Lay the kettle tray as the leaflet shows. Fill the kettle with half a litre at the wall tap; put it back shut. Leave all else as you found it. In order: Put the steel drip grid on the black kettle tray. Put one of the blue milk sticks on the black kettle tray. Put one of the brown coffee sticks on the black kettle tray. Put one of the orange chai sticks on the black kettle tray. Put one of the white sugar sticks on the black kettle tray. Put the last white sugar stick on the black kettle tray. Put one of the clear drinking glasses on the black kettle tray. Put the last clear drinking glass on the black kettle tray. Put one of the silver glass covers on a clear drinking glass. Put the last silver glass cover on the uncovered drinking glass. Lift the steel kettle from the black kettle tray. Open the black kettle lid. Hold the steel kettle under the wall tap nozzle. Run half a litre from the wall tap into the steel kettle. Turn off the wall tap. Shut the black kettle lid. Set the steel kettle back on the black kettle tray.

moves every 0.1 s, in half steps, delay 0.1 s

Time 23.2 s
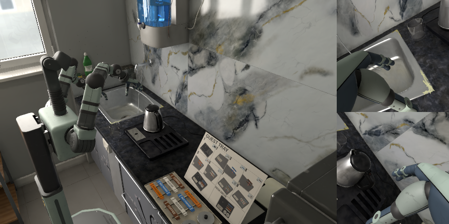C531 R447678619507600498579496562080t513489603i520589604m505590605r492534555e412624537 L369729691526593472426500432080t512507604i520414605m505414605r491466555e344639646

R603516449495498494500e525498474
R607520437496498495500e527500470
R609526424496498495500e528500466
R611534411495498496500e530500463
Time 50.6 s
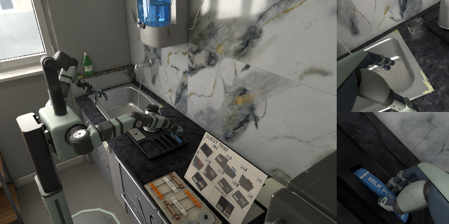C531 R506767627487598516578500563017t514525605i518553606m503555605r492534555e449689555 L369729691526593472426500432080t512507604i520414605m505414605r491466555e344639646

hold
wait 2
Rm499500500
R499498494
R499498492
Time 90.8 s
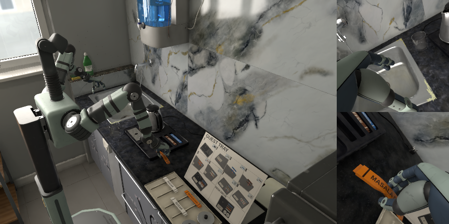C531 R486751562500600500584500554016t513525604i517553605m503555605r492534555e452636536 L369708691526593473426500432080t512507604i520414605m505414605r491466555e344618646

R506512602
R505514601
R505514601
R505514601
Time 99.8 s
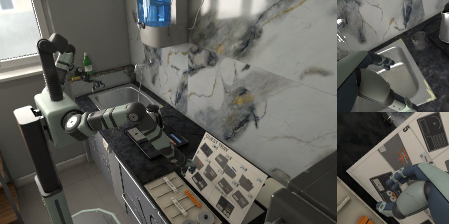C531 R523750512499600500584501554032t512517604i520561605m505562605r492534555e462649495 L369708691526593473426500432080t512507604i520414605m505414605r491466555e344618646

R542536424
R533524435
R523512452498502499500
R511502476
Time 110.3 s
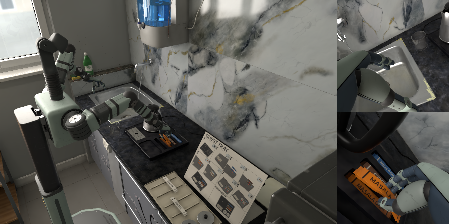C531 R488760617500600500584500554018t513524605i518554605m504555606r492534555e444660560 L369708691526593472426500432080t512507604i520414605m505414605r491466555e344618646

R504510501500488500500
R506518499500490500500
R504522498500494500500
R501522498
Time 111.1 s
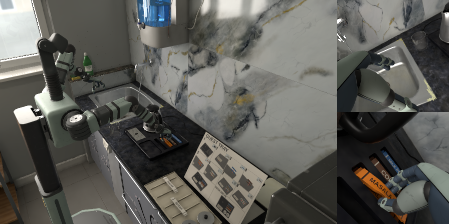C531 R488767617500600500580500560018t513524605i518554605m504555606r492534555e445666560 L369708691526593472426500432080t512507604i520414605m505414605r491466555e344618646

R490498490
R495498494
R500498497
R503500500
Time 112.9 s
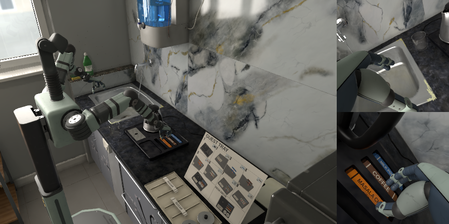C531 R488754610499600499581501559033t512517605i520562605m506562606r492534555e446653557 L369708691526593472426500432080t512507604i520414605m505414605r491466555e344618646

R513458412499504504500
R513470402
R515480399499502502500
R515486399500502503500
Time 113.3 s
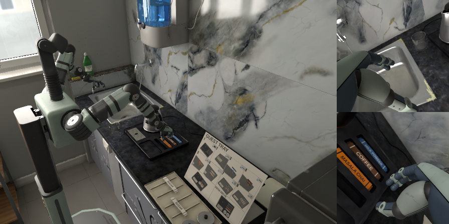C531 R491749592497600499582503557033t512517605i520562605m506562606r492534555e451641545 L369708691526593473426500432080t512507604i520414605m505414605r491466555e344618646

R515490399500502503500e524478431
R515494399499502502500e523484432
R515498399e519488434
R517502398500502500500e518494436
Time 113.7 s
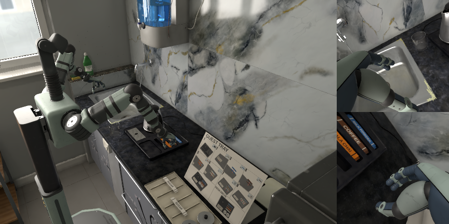C531 R495747570496600499583504556033t512517605i520562605m506562606r492534555e455637529 L369708691526593472426500432080t512507604i520414605m505414605r491466555e344618646

R517506398e516500435
R515512399500502500500e515506436
R514516398498502499500e515512434
R514518401500502497500
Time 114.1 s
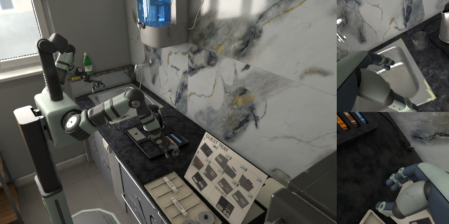C531 R499750548497600499584504555033t512517605i520562605m506562606r492534555e459637514 L369708691526593472426500432080t512507604i520414605m505414605r491466555e344618646

R511522401502502497500
R509526404502502497500
R507528413500502497500
R507522428500502497500
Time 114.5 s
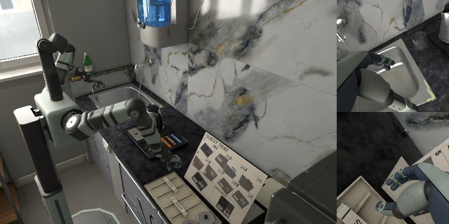C531 R502755528499600500584501554033t512517605i520562605m506562606r492534555e460642501 L369708691526593473426500432080t512507604i520414605m505414605r491466555e344618646

R504514448
R502504474
R499500492
hold
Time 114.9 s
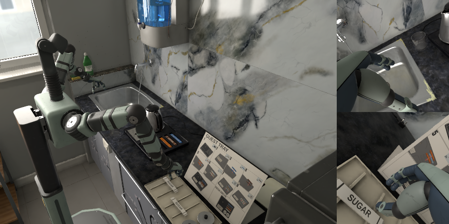C531 R503757521500600500585500553033t512517605i520562605m506562606r492534555e461644496 L369708691526593473426500432080t512507604i520414605m505414605r491466555e344618646

hold
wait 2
R497498500
hold
R499498502
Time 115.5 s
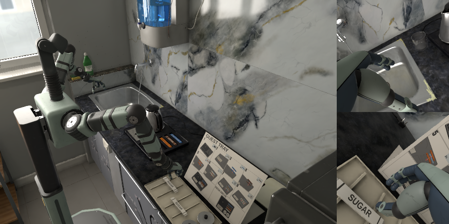C531 R503757521500600500585500553033t512517605i520562605m506562606r492534555e461644497 L369708691525593473426500432080t512507604i520414605m505414605r491466555e344618646

hold
hold
hold
R485514496
R475530494
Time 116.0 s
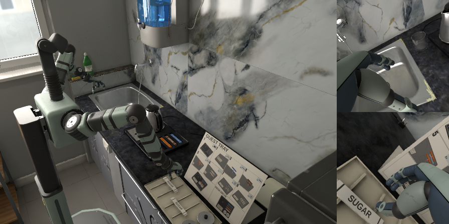C531 R502757521500600500585500553033t512517605i520562605m506562606r492534555e461645497 L369708691526593473426500432080t512507604i520414605m505414605r491466555e344618646

R469542492501502498500
R470548493
R481544496
R492534497
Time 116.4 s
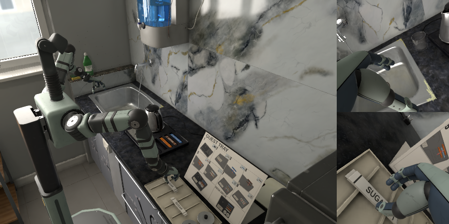C531 R496767520500600500585500552033t512517605i520562605m506562606r492534555e463654496 L369708691526593473426500432080t512507604i520414605m505414605r491466555e344618646

R497518498
hold
R497498500
hold
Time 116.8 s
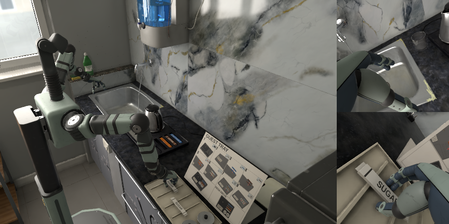C531 R496771520500600500585500552033t512517605i520562605m506562606r492534555e463656496 L369708691525593473426500432080t512507604i520414605m505414605r491466555e344618646

Rt501507500i498495500m498495500
Rt501509500i498491500m498492500
hold
hold
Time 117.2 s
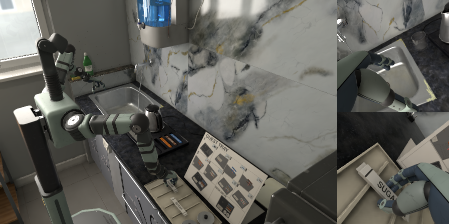C531 R496771520500600500585500553019t513524605i518555606m504556606r492534555e463656496 L369708691526593473426500432080t512507604i520414605m505414605r491466555e344618646

hold
Rt500501500
hold
hold
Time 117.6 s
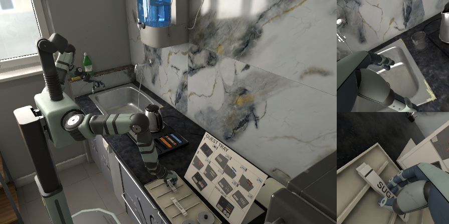C531 R496771520500600500585500553017t513524605i518553606m504554606r492534555e463656496 L369708691526593473426500432080t512507604i520414605m505414605r491466555e344618646

hold
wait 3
R498474499
R500450500
R498444503
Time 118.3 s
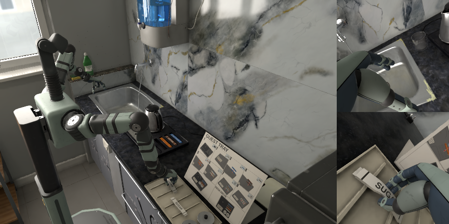C531 R496764520501600500585499553017t513524605i518553606m504554606r492534555e462651496 L369708691525593473426500432080t512507604i520414605m505414605r491466555e344618646

R493452512
R491466538
R490478567
R486488589
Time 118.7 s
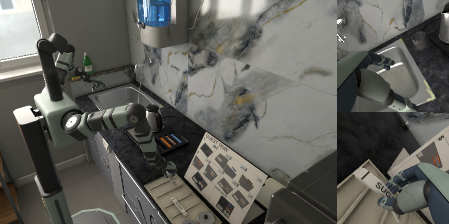C531 R494757531500600500585499552017t513524605i518553606m504554606r492534555e461643501 L369708691526593473426500432080t512507604i520414605m505414605r491466555e344618646

R483492602500498500500
R481494606
R479496604
R479498602
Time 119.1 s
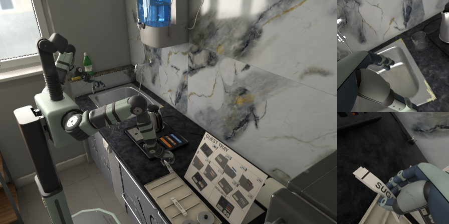C531 R490757554500600500585500553017t513524605i518553606m504554606r492534555e460642517 L369708691525593473426500432080t512507604i520414605m505414605r491466555e344618646

R481498603
R479498604
R481498603
R481496603501498498500
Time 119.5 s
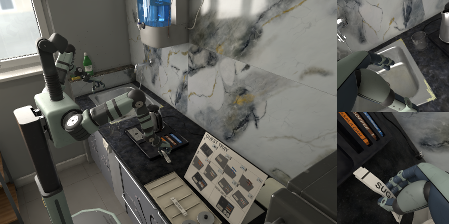C531 R486757577500600500585500553017t513524605i518553606m504554606r492534555e457644534 L369708691526593473426500432080t512507604i520414605m505414605r491466555e344618646

R478496603
R479496602
R480498600
R482500594
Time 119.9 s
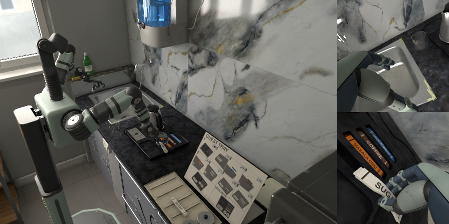C531 R482757597500600500584500554017t513524605i518553606m504554606r492534555e450648549 L369708691526593473426500432080t512507604i520414605m505414605r491466555e344618646

R483506582
R488516556
R494520528
R497514508
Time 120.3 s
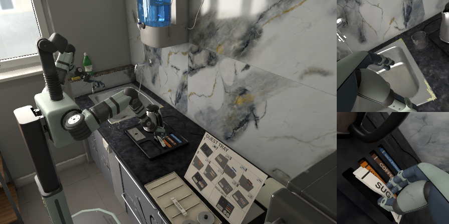C531 R479760611500600500584500554017t513524605i518553606m504554606r492534555e446655557 L369708691526593472426500432080t512507604i520414605m505414605r491466555e344618646

R498504499
hold
hold
hold
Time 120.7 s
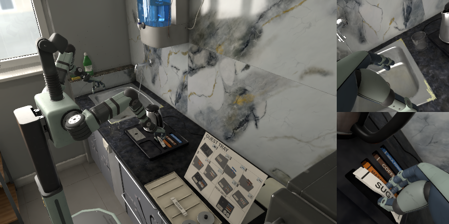C531 R479760611500600500584500554017t513524605i518553606m504554606r492534555e446655558 L369708691526593473426500432080t512507604i520414605m505414605r491466555e344618646

hold
hold
R501498496
hold
hold
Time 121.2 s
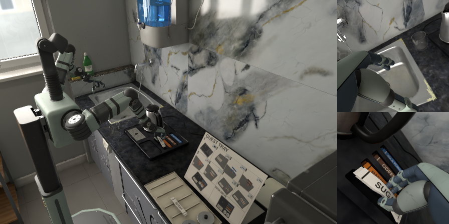C531 R479760611500600500584500554017t513524605i518553606m504554606r492534555e446655558 L369708691526593472426500432080t512507604i520414605m505414605r491466555e344618646

hold
hold
hold
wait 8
R500500497500498500500
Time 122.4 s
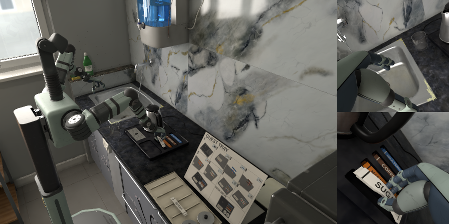C531 R479760611500600500584500554017t513524605i518553606m504554606r492534555e446655558 L369708691526593472426500432080t512507604i520414605m505414605r491466555e344618646

R504504498500494500500
R507510498500490500500
R506516499500490500500
R504522498499494502500
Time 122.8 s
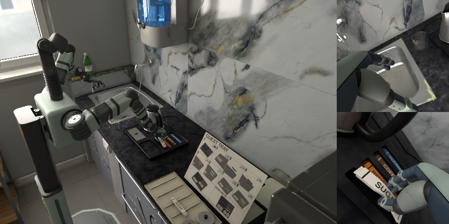C531 R480763611500600500580500559017t513524605i518553606m504554606r492534555e446657557 L369708691526593472426500432080t512507604i520414605m505414605r491466555e344618646

R501524498
R497520498
R495510496
R492502491
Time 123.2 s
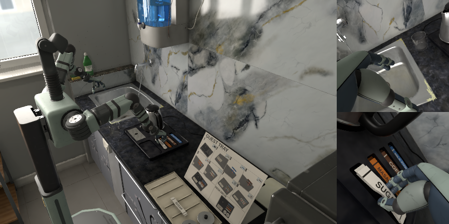C531 R480767611500600499580501560017t513524605i518553606m504554606r492534555e447661558 L369708691526593472426500432080t512507604i520414605m505414605r491466555e344618646

R490498490
R492498491
hold
hold
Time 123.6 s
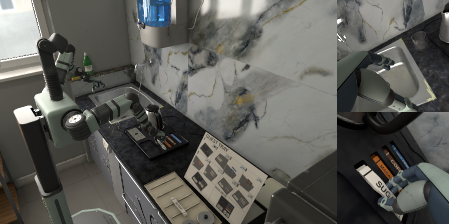C531 R479767610500600499580501560017t513524605i518553606m504554606r492534555e447660558 L369708691526593472426500432080t512507604i520414605m505414605r491466555e344618646

R503500500
R504500501
hold
Rt500501499
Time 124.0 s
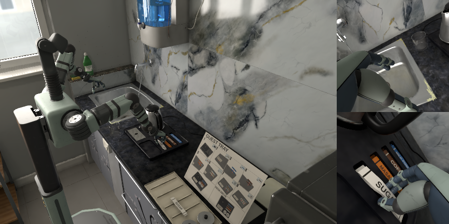C531 R479767611500600499580501560017t513524605i518553606m504554606r492534555e447661558 L369708691526593472426500432080t512507604i520414605m505414605r491466555e344618646

Rt500502499
hold
Rt500501500
Ri499500499
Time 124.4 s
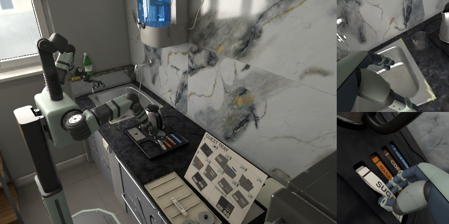C531 R479767611500600499580501560016t514525604i518553606m504554606r492534555e447661558 L369708691526593472426500432080t512507604i520414605m505414605r491466555e344618646

Rt500500501
hold
Rt499496500i503504501m502503500
Rt499491500i503507501m502507500
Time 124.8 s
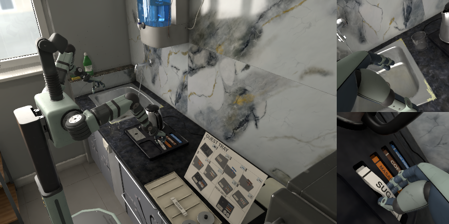C531 R479767611500600499580501560017t513525605i517554605m504555606r492534555e447661558 L369708691526593472426500432080t512507604i520414605m505414605r491466555e344618646

R500488497t499489499i502507501
R500468497t499490499i501505500
R504458485t500497500
R506464465502500501500t500501500e517466470
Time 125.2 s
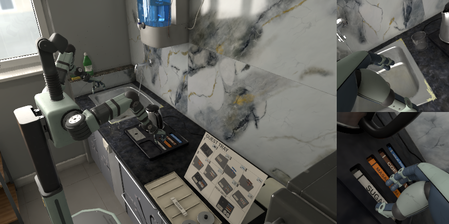C531 R480761609500600499580500560035t512514604i520561606m506561606r492534555e447656556 L369708691526593472426500432080t512507604i520414605m505414605r491466555e344618646

R514470438500502503500
R522476414499502504500t500502500
R527480398499502504500
R526484392499502504500t500501500
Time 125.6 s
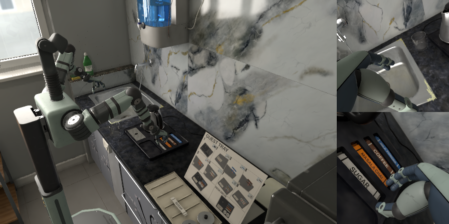C531 R484756593497600499581502558032t512516604i520562606m506561606r492534555e453647544 L369708691526593472426500432080t512507604i520414605m505414605r491466555e344618646

R526486392
R526488392499502502500
R526492392
R526494392499502502500
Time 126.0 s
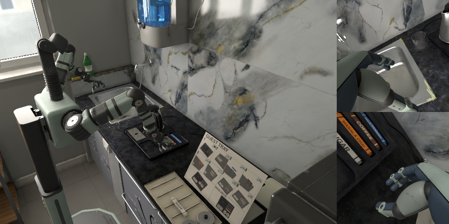C531 R490754569496600499582504557032t512517604i520562606m506561606r492534555e458641528 L369708691526593472426500432080t512507604i520414605m505414605r491466555e344618646

R527496390
R527498390e511498418
R527500390499502502500e508502416
R526500392e503504422
